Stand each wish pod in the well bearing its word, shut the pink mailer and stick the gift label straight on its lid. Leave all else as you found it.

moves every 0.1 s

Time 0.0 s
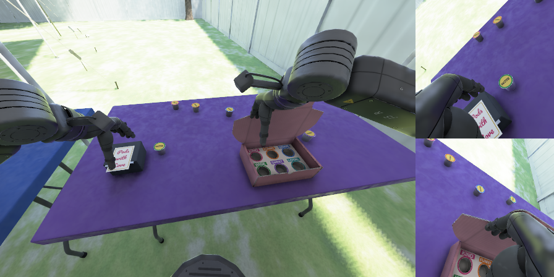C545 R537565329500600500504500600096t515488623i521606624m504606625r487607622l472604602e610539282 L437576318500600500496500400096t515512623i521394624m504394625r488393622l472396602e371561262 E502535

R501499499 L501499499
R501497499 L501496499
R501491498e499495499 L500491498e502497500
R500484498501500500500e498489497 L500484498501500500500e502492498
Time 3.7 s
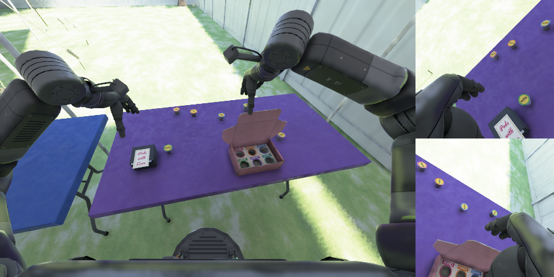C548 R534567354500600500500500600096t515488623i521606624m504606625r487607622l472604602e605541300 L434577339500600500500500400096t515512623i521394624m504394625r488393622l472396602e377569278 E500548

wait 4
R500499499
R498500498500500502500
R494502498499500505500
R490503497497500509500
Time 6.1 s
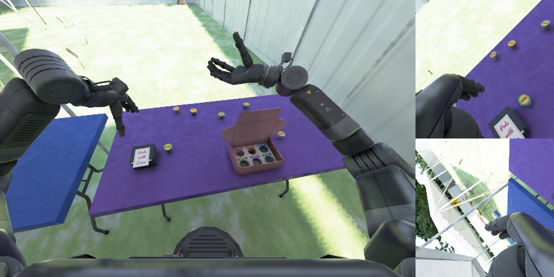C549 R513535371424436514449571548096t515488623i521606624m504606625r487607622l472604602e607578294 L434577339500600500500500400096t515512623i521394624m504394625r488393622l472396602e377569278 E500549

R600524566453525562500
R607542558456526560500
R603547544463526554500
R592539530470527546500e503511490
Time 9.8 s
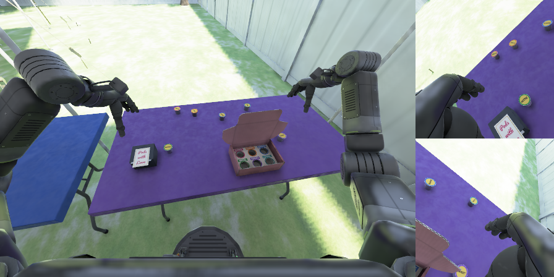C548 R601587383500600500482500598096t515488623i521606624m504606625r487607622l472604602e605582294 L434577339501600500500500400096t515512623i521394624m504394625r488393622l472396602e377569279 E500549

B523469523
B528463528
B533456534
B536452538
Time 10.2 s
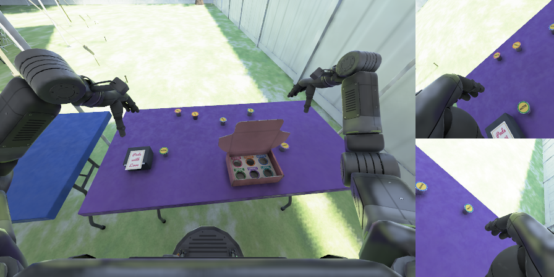C549 R601588382500600500482500598096t515488623i521606624m504606625r487607622l472604602e603582291 L434577339500600500500500400096t515512623i521394624m504394625r488393622l472396602e375569278 E500549

B539448541
B540447542
B542445543
B542444543
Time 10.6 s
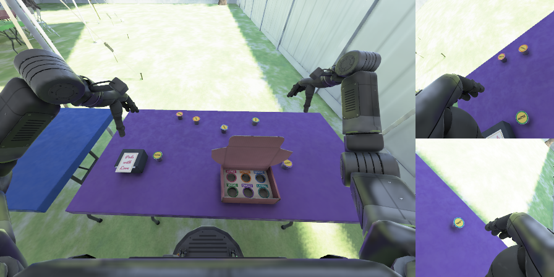C549 R601588382500600500482500598096t515488623i521606624m504606625r487607622l472604602e604581294 L434577339500600500500500400096t515512623i521394624m504394625r488393622l472396602e376569278 E500549

B541446542
B539449540
B536452538
B531458533
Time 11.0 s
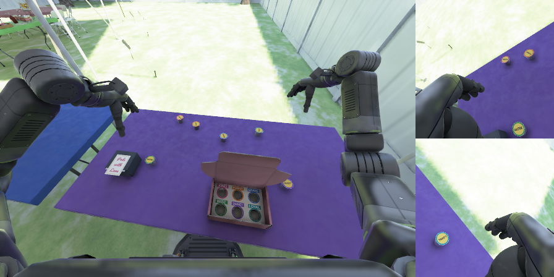C549 R600589382500600500482500598096t515488623i521606624m504606625r487607622l472604602e602581290 L434577339500600500500500400096t515512623i521394624m504394625r488393622l472396602e374569277 E500549

L496499496500500500500 B527463529
B522470523
B516478517
B510486511
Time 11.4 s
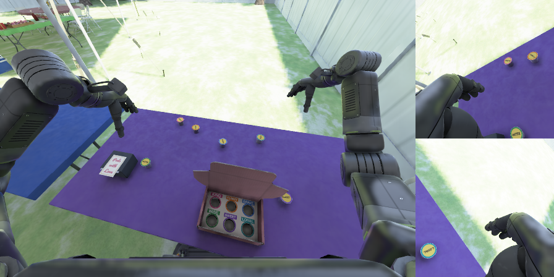C549 R600589382499600500482500598096t515488623i521606624m504606625r487607622l472604602e603581292 L433577338500600500500500400096t515512623i521394624m504394625r488393622l472396602e374569276 E500549

hold
hold
L498499498
hold
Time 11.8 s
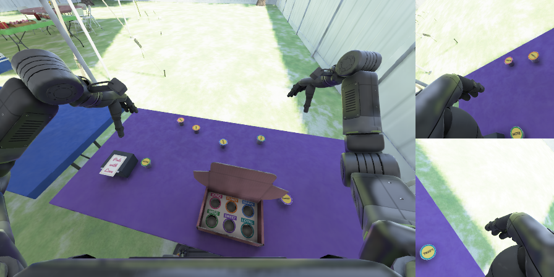C549 R601588382500600500482500598096t515488623i521606624m504606625r487607622l472604602e605582294 L434577339500600500500500400096t515512623i521394624m504394625r488393622l472396602e376569278 E500549

hold
hold
hold
hold
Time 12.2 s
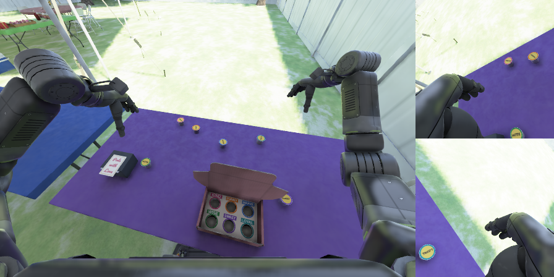C549 R601589382500600500482500598096t515488623i521606624m504606625r487607622l472604602e604581294 L434577339500600500500500400096t515512623i521394624m504394625r488393622l472396602e376569278 E500549

hold
hold
hold
hold
Lr500502500
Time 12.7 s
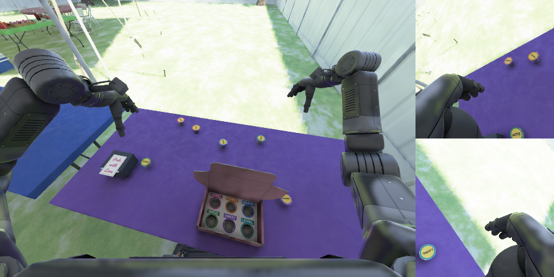C549 R601588382500600500482500598096t515488623i521606624m504606625r487607622l472604602e604581294 L434577339500600500500500400096t515512623i521394624m504394625r488393622l472396602e376569278 E500549

Li501500500m501500500r500520501l501508504
Li502500500r501551487l503537506
Li502500500m502500500r502562457l507561486
Lr502541448l506553460
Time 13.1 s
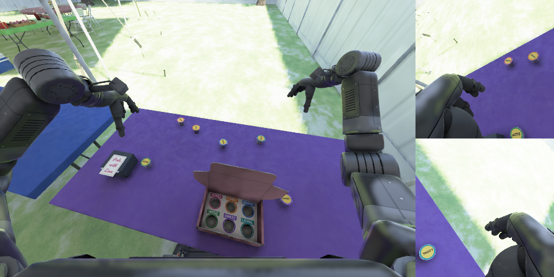C549 R601588382500600500482500598096t515488623i521606624m504606625r487607622l472604602e604581294 L434577339500600500500500400096t515512623i523395624m505394625r488446606l475436607e376569278 E500549

Lr502514463l504526456
Lr501501487l500503474
Ll500500492
Lr500500496l501499495
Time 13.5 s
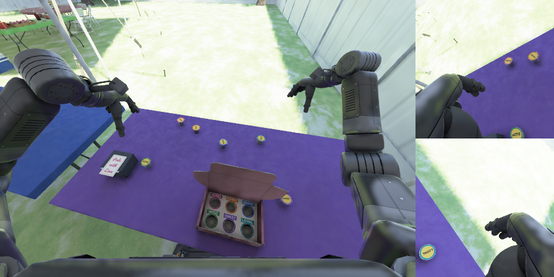C549 R601588382500600500482500598096t515488623i521606624m504606625r487607622l472604602e604581294 L434577339500600500500500400096t515512623i523394624m506394625r490460570l478461563e376569278 E500549

Rr500499500
Ri501500500m501500500r500480501l501492504 Lr500500498l500499497
Ri502500500r501448487l503463506 Lr500500499l500500499
Ri502500500m502500500r502438457l507439486
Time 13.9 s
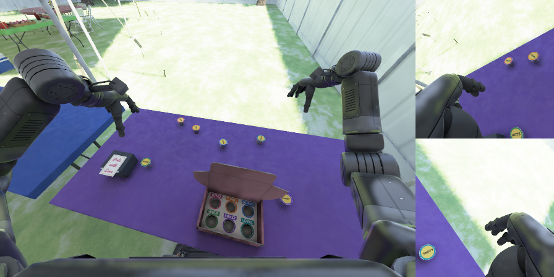C549 R601588382500600500482500598096t515488623i522605624m504606625r488593623l472599605e604581294 L434577339500600500500500400096t515512623i523394624m506394625r490460566l479461560e376569278 E500549

Rr502459447l506447460
Rl504474456
Rr501499488l500497474
Rr500500498l500500492
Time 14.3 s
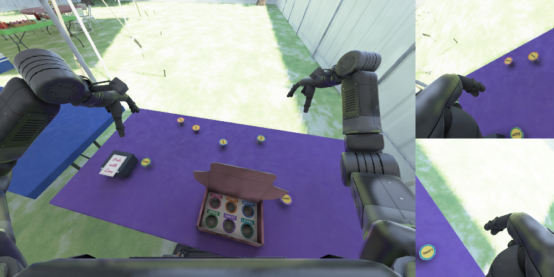C549 R601588382500600500482500598096t515488623i523606624m506606625r490540570l479538567e604581294 L434577339500600500500500400096t515512623i523394624m506394625r490460566l479461559e376569278 E500549

R499501499t500502501i500494501m500497500r500500497l501501495 L499501499t500497501i501506501m500503500
R495514501500499500500t500508501i500489501m500492500 L496514501500501500500t500492501i501511501m500508500
R491529504500497500500t500511501i501486501m500488500 L493530504500502500500t500488501i500514501m500512500
R487543506500496500500t500512501i501489500m500488500l500500499 L489544506500503500500t500488500i500511500m500512500
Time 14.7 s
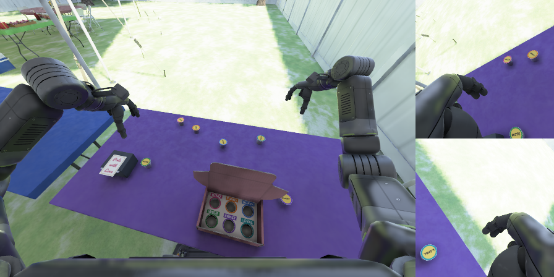C549 R600592383500600500481500598090t515493624i523596626m506601625r490540567l479539560e603584293 L433581340500600500499500400090t515506624i524404626m506399625r490460566l479461559e375571275 E500549

R485548508500496500500t500510500i500496500m500489500 L487549507500503500500t500490500i500504500m500510500
R484552508500496500500t500505500i500497500m500495500 L487552507500504500500t500495500i500503500m500505500
R485552507500495500500t500501500i500499500m500499500 L487552507501504500500t500496500m500501500
R485552507501495500500t500505500i500496500m500498500r500501499l500500499 L487552507501504500500t500493500i500505500m500502500r500499499l500500499
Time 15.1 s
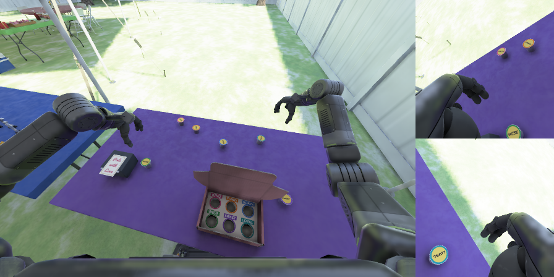C549 R594611386500600499476500597070t515504624i524589626m506589625r490540566l479539560e599592291 L428601343500600499494499400069t515495624i524411626m506411625r490460566l479461559e372575265 E500549

R485552507501495500500t500502500i500499500m500499500l501500500 L487552506501503500500t500498500i500499500m500501500r500499500l500500501
R485551508501496499500t500504500i500499500m500498500 L488552507501503500500t500501500i500499500l500500501
R485551508500496499500t500499500i500501500l500500501 L487552507501503500500
R486550508500496500500 L487553507500504500500
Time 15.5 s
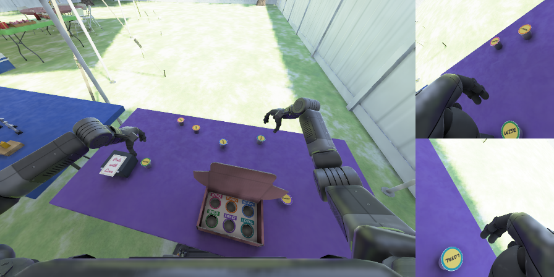C549 R588632390500600500469500595065t515507624i524587626m506588625r490541566l479539559e593598292 L423622346500600500489500401066t515493624i524412626m506412625r490459566l479461560e371580259 E500549

R488543506500496500500 L487551507500504500500
R492526503r500500501 L489548507500503500500
L490544506501503500500
R500500499501500500500m500501500 L494527503
